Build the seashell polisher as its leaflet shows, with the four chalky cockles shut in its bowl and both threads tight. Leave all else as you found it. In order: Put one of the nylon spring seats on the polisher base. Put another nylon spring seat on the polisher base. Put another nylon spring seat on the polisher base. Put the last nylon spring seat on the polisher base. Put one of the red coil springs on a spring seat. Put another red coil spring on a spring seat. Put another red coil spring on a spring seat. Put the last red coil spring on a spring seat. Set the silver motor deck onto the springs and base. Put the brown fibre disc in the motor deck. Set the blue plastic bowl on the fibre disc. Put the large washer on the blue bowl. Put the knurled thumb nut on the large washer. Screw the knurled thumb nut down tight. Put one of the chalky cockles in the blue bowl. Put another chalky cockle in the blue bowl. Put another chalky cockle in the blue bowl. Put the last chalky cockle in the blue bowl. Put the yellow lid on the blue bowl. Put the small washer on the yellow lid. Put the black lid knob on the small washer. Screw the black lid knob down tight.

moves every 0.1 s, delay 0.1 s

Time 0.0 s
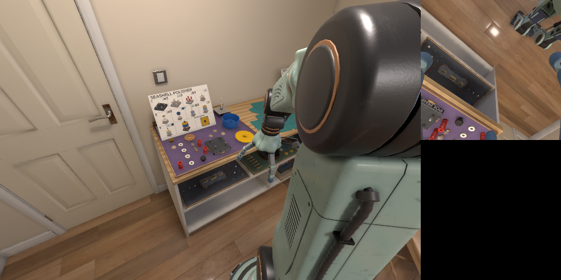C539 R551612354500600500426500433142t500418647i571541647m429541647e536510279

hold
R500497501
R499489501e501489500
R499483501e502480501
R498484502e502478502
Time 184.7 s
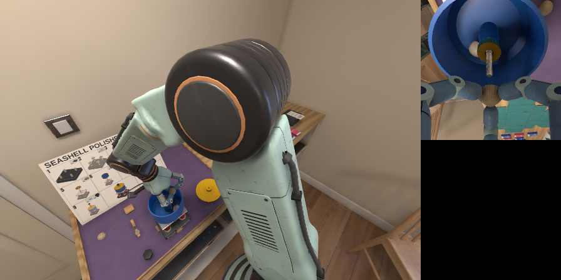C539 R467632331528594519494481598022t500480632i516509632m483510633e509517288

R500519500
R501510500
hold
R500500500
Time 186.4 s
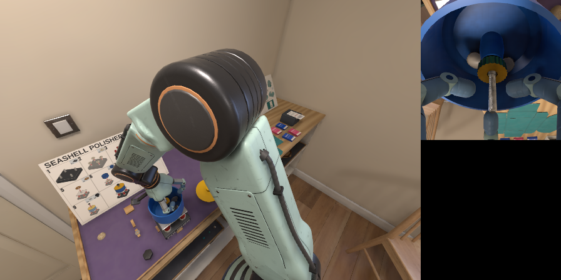C539 R467639331529594519493482598039t500472632i524514632m476514633e504520291

R500498500
R500490500
R499481499500499501500
R493471498499499502500
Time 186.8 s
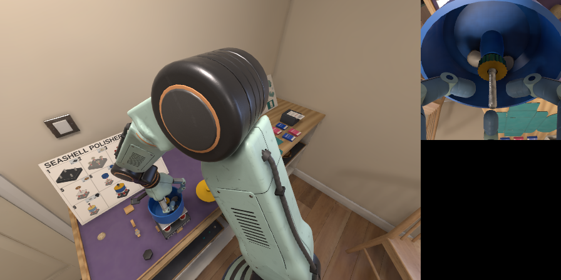C539 R468637331529594519493482598039t500472632i524514632m476514633e505519290

R486465496498500502500
R472472492498501503500
R459487489498500504500
R448504486497500504500
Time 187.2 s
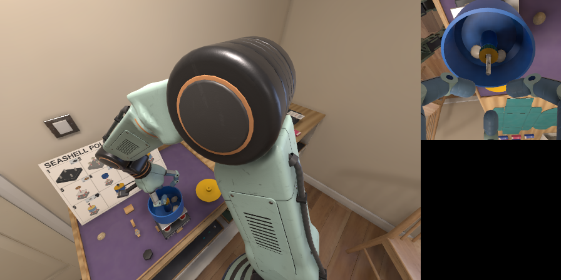C539 R461624329525595517493484598039t500472632i524514632m476514633e509516287

R443517484496500505500
R443526484496500507500
R444531484496500508500
R445535485495500508500
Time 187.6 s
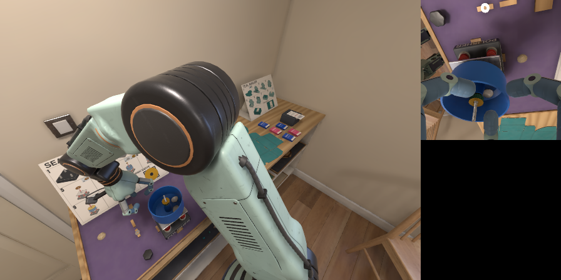C539 R437629321518598512494489599039t500472632i524514632m476514633e495524289

R447537485495500508500
R449539486496500508500
R449541486496500508500
R451543486496500507500
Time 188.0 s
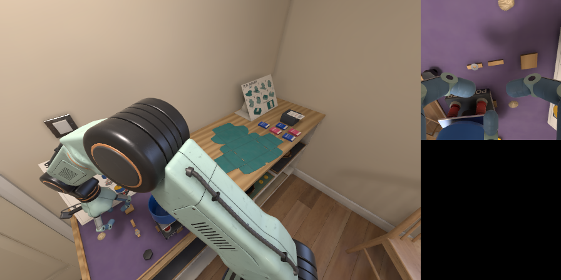C539 R414645314508600505495495600039t500472632i524514632m476514633e479537291

R456541487497500506500
R466535491498500505500
R478525495
R490513497
